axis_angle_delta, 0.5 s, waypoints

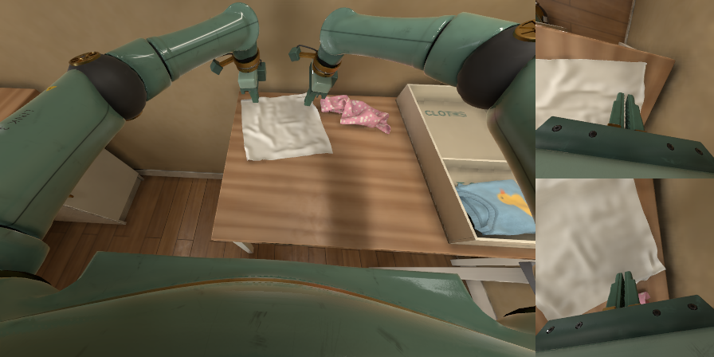R 668 -102 45, 15 13 -98, 99 -2 15, 3. L 668 73 50, 16 -9 -98, 99 0 16, 5. Base. Head 3 64. Camera 168 4 460, 44 3 -90, 6 -100 0

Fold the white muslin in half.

right position: -1.8 -1.0 0.9; rotation: -0.13 -0.06 0.99 19.7; gripper: 0.9
left position: -2.1 0.1 0.4; rotation: -0.01 0.73 0.68 1.1; gripper: 0.9
base: 0.0 0.0 0.0
